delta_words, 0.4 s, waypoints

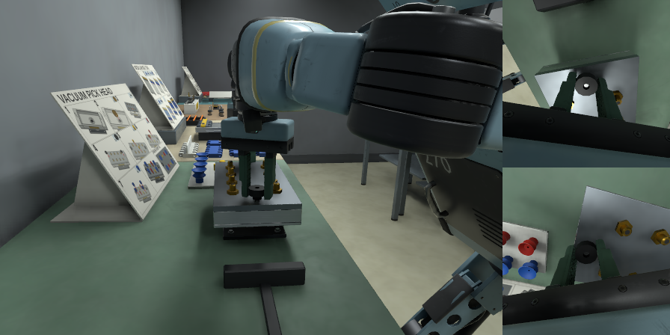R -10 200 799, 0 100 -1, 53 0 -85, 29. L 11 200 556, 0 100 0, -94 0 33, 29. Base. Camera 309, 0 28 96, 100 0 0

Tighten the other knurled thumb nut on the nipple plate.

R right 0 cw 50 close 8 L right 1 cw 50 tipleft 1 close 8 B500500500
